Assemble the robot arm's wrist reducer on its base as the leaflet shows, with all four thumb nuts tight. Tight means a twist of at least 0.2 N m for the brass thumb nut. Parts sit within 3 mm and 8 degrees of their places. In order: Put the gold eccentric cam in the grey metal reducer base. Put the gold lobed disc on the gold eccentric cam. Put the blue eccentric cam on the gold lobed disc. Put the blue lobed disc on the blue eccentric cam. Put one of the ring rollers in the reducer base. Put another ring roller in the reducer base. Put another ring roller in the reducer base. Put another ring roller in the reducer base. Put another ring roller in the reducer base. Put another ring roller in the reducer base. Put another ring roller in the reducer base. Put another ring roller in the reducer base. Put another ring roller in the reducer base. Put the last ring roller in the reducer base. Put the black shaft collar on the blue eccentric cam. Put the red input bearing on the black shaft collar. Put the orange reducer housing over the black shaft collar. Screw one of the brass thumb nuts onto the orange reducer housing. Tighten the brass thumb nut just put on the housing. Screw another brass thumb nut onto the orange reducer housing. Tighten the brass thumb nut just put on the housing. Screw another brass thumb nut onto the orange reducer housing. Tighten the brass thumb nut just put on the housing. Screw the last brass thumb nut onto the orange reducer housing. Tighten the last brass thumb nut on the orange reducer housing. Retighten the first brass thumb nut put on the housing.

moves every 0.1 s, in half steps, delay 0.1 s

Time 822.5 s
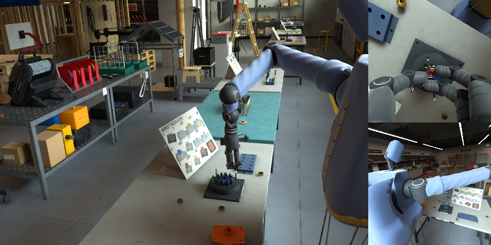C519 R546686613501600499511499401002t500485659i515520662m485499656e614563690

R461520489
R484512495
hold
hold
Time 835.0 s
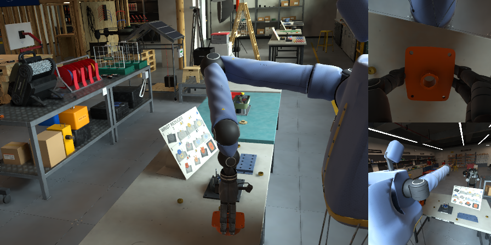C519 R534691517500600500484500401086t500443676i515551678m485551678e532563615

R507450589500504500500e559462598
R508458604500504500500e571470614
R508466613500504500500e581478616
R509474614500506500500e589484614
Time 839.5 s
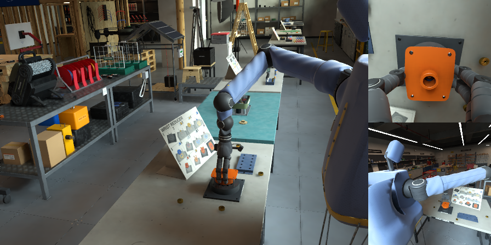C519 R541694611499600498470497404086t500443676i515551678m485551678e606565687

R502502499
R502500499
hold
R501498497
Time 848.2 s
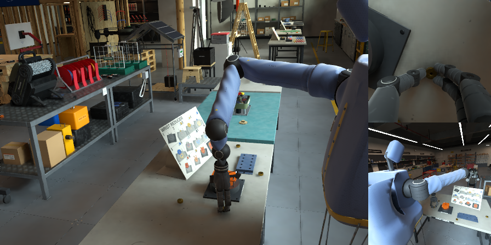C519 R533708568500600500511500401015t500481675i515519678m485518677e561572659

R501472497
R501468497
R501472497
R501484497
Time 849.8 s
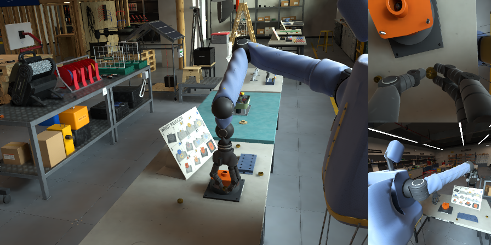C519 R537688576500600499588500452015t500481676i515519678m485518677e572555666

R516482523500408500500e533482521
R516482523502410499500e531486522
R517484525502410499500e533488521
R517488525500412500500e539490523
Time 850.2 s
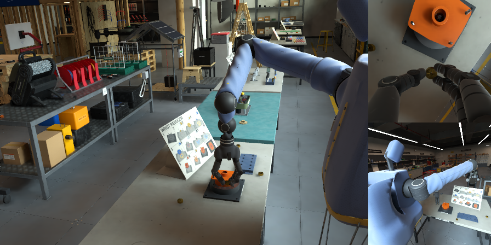C519 R541685581500600499598500518015t500481676i515519678m485518677e578550669

R514486524500410500500e536488522
R516490523500410500500e536490522
R516490523501408502500e535494520
R516490523501408502500e538496521
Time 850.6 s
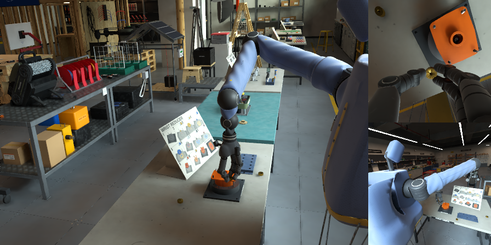C519 R544683587500600499566501575015t500481676i515519678m485518677e585547673

R516492523500410500500e538496521
R517494525500408500500e537500520
R514494524500408500500e534500519
R514498524501412502500e533502517
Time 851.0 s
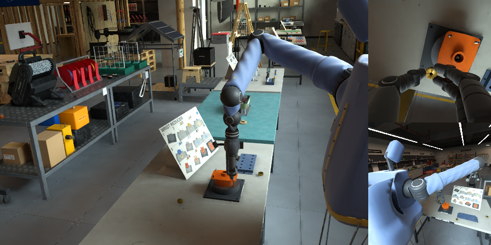C519 R547682593500600499504501600015t500481676i515519678m485518677e593546677

R515502521501414502500e535508520
R514506518500430500500e532536524
R509510513502448499500e527544527
R505508506502470499500
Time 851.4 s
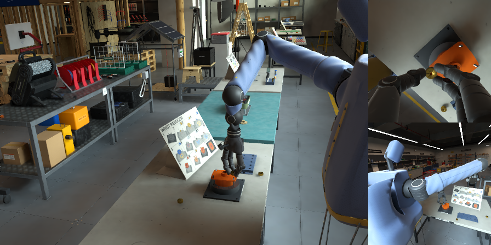C519 R550683598500600498449501586015t500481676i515519678m485518677e599548681

hold
hold
hold
R501500497499500503500
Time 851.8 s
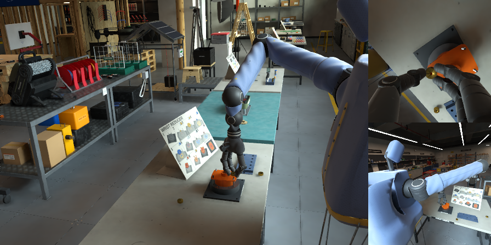C519 R550684599500600499442501581015t500481676i515519678m485518677e600551682

R501504497
R501506497
R501504497
R501502497
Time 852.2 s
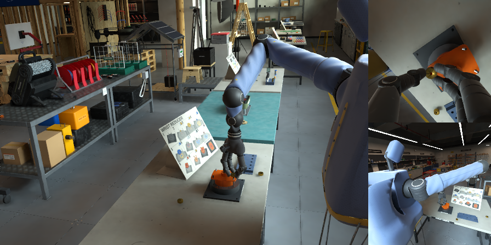C519 R550685598499600498442501581015t500481676i515519678m485518677e600552683

R504500498
R504500498
R504502498
R502502499
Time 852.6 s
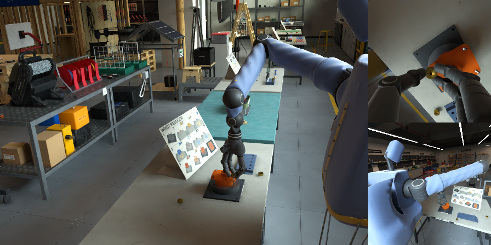C519 R550686599499600498442501581015t500481676i515519678m485518677e600553683

R501502497
R501502497
R501504497
R501504497
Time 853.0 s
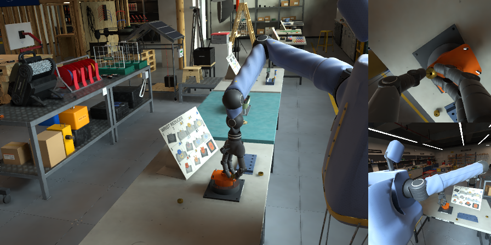C519 R550687599499600498442501581015t500481676i515519678m485518677e600554683

R503504496
hold
hold
hold
R500498496502528499500
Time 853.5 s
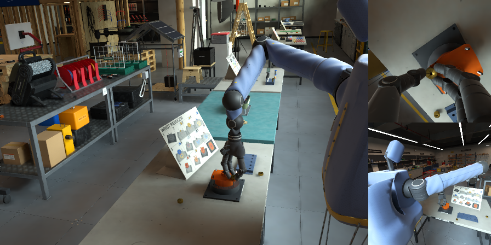C519 R550688599499600499442501581015t500481676i515519678m485518677e600555683

R499498494501558497500e494502496
R497498495501578497500
R497498495500590500500
R497498495500594500500e504510504
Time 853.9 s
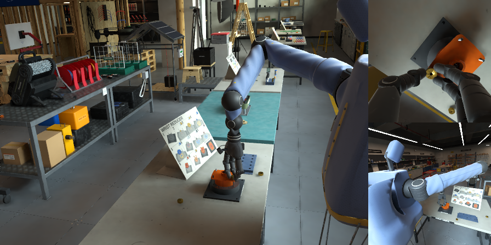C519 R550688598500600499474501597014t500482676i515518678m485518677e598555682

R497498495500594500500
R496498496500596500500e504508504
R496498497500596500500
R496498497500596500500t500506497i500492497
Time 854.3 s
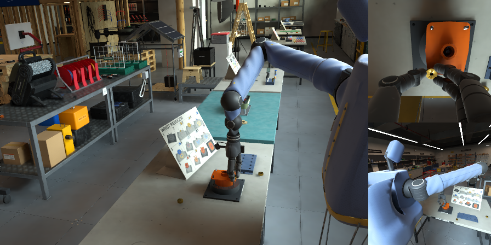C519 R549688598500600499535500594014t500482676i515519678m485519678e598556682

R496498497500596500500e507510505
R496498497500598500500
R496498497500596500500e506508504
R496498497500596500500
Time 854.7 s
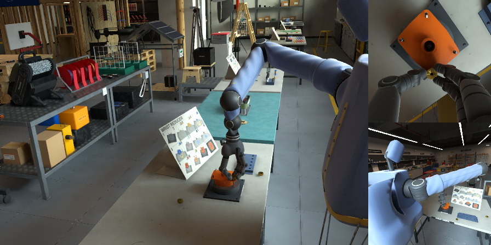C519 R549688599501600499588500548014t500482676i515518677m485519678e598558683

R497496499501596502500
R497498499501596502500e510510506
R497498499500596500500
R497496499500598500500e510508506
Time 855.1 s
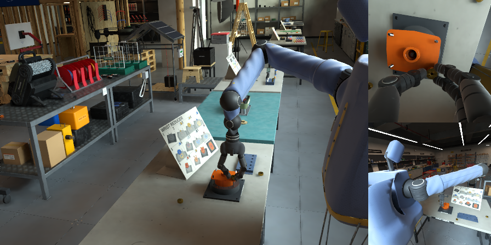C519 R548689600500600500595500470014t500482675i515519677m485519678e599559683

R499498498501596502500
R499498498501598502500e513510509
R500496500498596501500
R500496500498596501500e518508509
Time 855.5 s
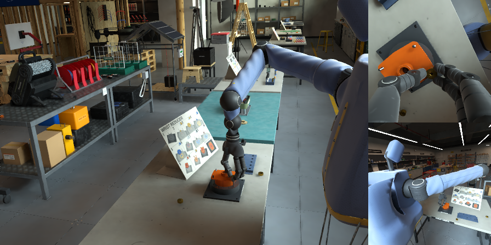C519 R549689600501600500552500415014t500482675i515518677m485518677e600561684

R500498500501596502500
R499496498501596502500
R499496498500596500500e513508507
R499498498500596500500
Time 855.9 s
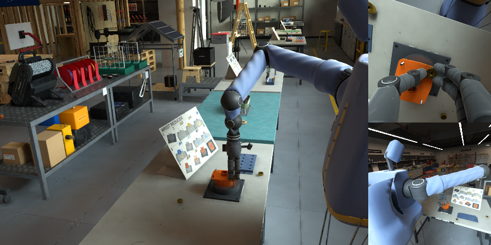C519 R550689600500600499492499400014t500482675i515518677m485518677e602563685

R499496498500596500500e509506504
R501496497500596500500
R501498497500596500500
R501498497500598500500e509508504
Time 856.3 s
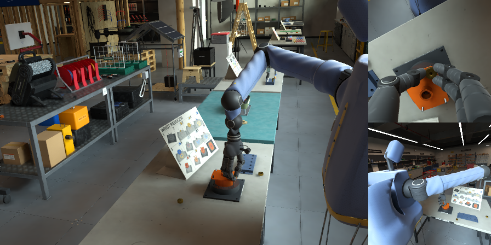C519 R550689600500600499423500436014t500481676i515517677m485517677e602564685

R501496497500596500500
R501496497502584499500
R501498497502568499500t500506498i500495498m500496499e504504504
R501498497501542502500t500502500i500498500m500499500
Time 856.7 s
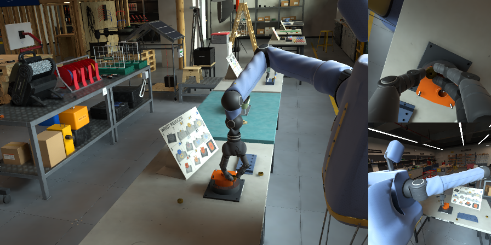C519 R550689599501600499400501499014t500481676i515517677m485517677e602565686

R502496499501518502500t500499500i500501500m500501500
R502498499t500498500i500502500m500502500
Rt500497500i500503500m500503500
hold
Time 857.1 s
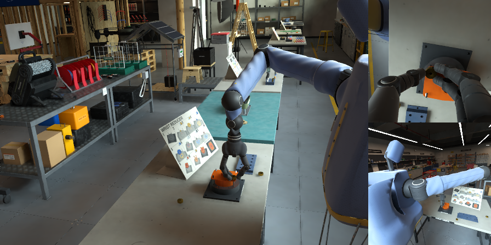C519 R550689599500600499402500519017t500479676i515519677m485519677e602565686

R501496497500500500500
R501496497500496500500
R500494496500474500500
R500490496500448500500t500499500i500501500m500502500
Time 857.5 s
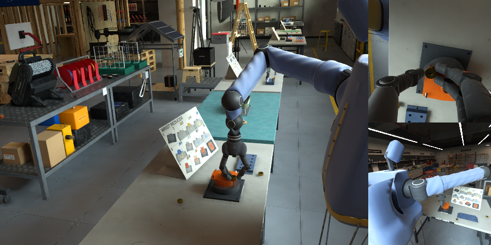C519 R550689599500600499402500519021t500477676i515521678m485521678e602565686

R498488496501428502500i500502500e509492504
R499490498501416502500t500498500m500502500e508490503
R500492500500410500500e508492503
R502494499500410500500e508496503
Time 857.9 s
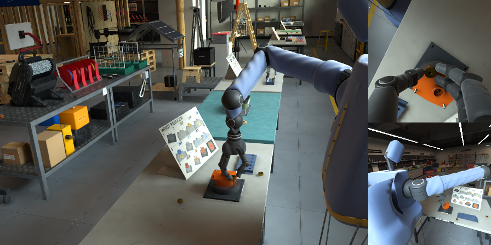C519 R550687599500600499403499477023t500476676i515522678m485522678e602563686

R502496499500410500500i500501500m500501500
R501498497500410500500
R499498498501410502500e505496502
R499498498501410502500
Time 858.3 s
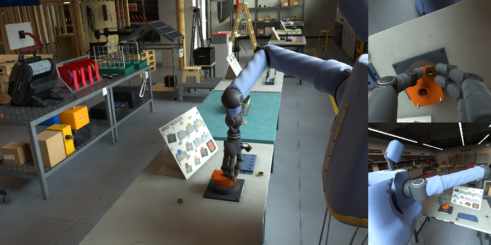C519 R550687600500600499438499422026t500475676i515523678m485523678e603563686

R499496498503410501500
R499496498502408499500e500496500
R499496498500410500500
R498496496500410500500e502494499
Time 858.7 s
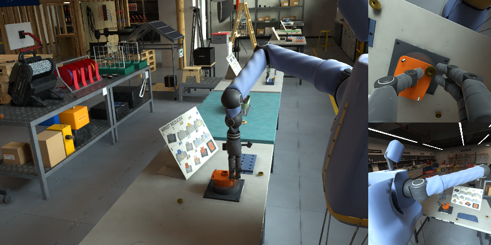C519 R549687600500600499509499400026t500475676i515524678m485524678e602561685

R500498496501410502500
R500498496501410502500e502496499
R500498496500410500500
R500496496500410500500
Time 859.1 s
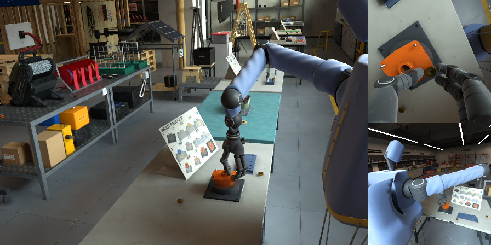C519 R549687600500600499569499427026t500475676i515524678m485524678e601560685

R500496496501410502500e502496499
R502498495501410502500
R502496495500410500500
R503498496500410500500e505496502
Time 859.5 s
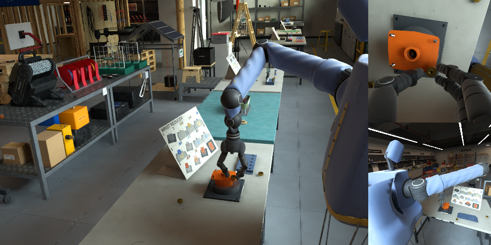C519 R549687599500600499599500486026t500475676i515524678m485524678e600558684

R501498497501410502500
R501496497501410502500
R502498495500410500500e503496501
R504500496500410500500
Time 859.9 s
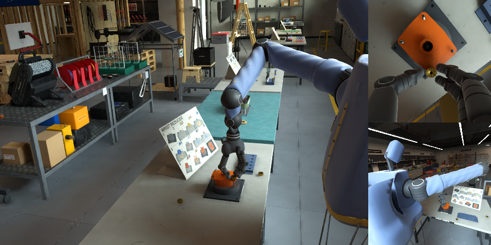C519 R549687599500600499590501544026t500475676i515524678m485524678e600557684

R503502496501410502500
R503504496501412502500e503502501
R503504496500422500500
R503504496500436500500t500503500i500497500m500497500
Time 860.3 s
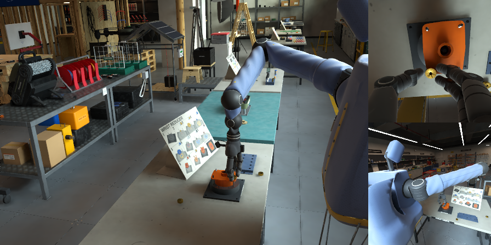C519 R549687599500600499543501590026t500475676i515524678m485524678e599556683

R503502496500460500500t500511500i500489500m500489500
R504500498500484500500t500502500i500499500m500499500
R501498497500496500500t500504498i500498499m500497499
R501498497t500506496i500497498m500495497
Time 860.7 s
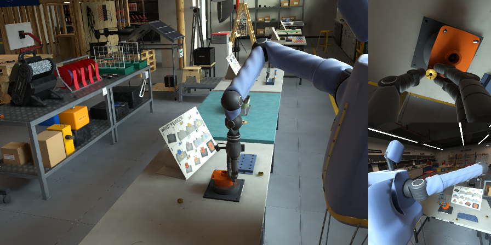C519 R549688599500600499504501600017t500480677i515519678m485520679e599557683

Rt500504498i500498499m500497499
Ri500497499m500496499
R501496497500504500500t500504499m500496499
R501496497500526500500e505498502
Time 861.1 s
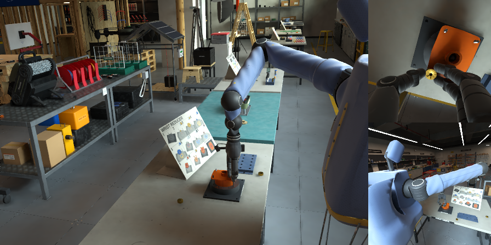C519 R549689599500600499504501600017t500480675i515519677m485520678e599557683

R499496498500552500500
R499496498500572500500t500505499m500496499
R499496498500584500500t500506498i500497499m500495498e506508504
R499496498502590499500t500506498i500496499m500494498
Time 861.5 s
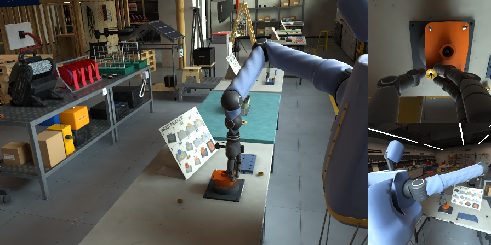C519 R549688599500600499537501593015t500481676i515518677m485520678e599557683

R499496498502590499500t500506498
R499496498500590500500t500507498i500495499m500493498e510508506
R500496500500590500500
R502496499500592500500
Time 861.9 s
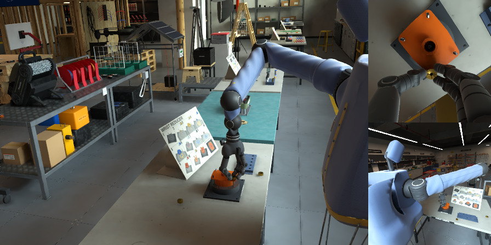C519 R549688599500600499591500542014t500482676i515518677m485519677e599558683

R502496499500590500500e510508506
R502498499500590500500
R501498497500590500500
R501496497500590500500e510508506
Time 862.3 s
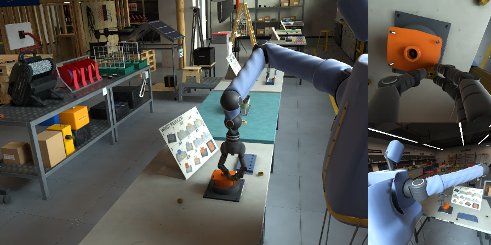C519 R549688600500600499599500485014t500482676i515518677m485519678e600560684

R501496497500590500500
R503496496500590500500e510506506
R503496496500590500500
R501496497500590500500e510506506
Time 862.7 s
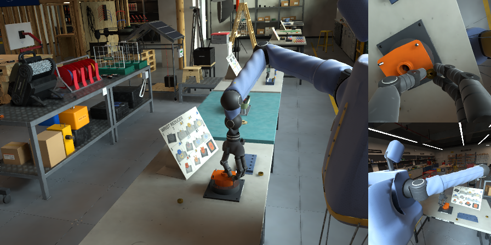C519 R549688600500600499568500427014t500481676i515517677m485518677e601561685

R501496497500590500500
R502496495500592500500e506508504
R502498495500592500500
R500496496500590500500e506508504
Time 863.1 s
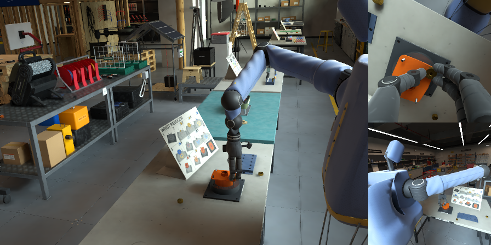C519 R550688600500600499499499400014t500481676i515517677m485518677e601562685

R500496496500590500500
R500496496500588500500e506506504
R500496496498590501500
R500496496498592501500t500508497i500495498m500496499e511506504
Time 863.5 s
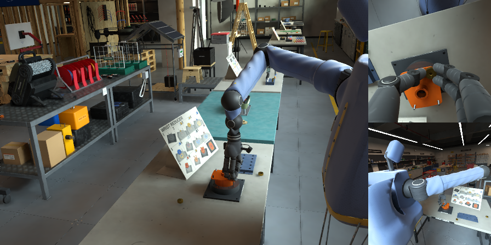C519 R550688600500600500444500417014t500481676i515517677m485518677e601563685

R500496496500590500500
R499496494500588500500
R499496494500588500500e507506505
R498496496500578500500
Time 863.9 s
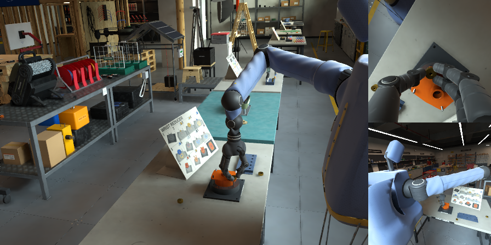C519 R550688599500600499403500478014t500481676i515517677m485518677e602565686

R498496496500566500500t500506498i500497499m500497499
R498496496501540502500t500502499i500499499m500499499
R499496498501518502500t500499500i500501500m500501500
Rt500498500i500502500m500502500
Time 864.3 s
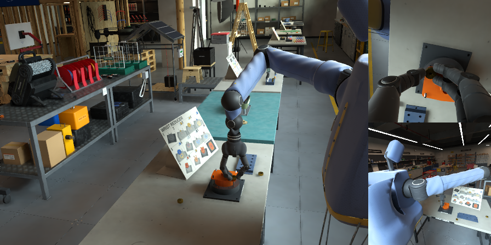C519 R550688599500600499402500518015t500480676i515517677m485518677e602566686

Rt500497500i500504500m500504500
R501498497i500504500m500504500
hold
R503498496500496500500
